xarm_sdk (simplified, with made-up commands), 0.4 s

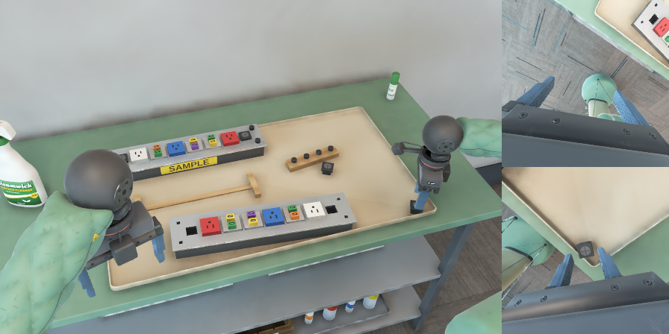R 523 -404 61, 0 0 -100, 70 -72 0, 46. L 544 344 313, 0 0 -100, 0 -100 0, 110. Camera 52 432 1004, 59 -40 -70, -55 -83 1
right.set_servo_cartesian([522.6, -404.3, 61.4, -179.8, -0.1, 44.3])
right.set_gripper_position(356)
left.set_servo_cartesian([544.4, 343.8, 313.3, -179.9, 0.1, 0.0])
left.set_gripper_position(850)

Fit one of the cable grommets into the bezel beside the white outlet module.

right.set_servo_cartesian([522.9, -402.5, 37.1, -179.8, -0.1, 44.3])
left.set_servo_cartesian([544.2, 343.8, 313.4, -179.9, 0.1, 0.0])
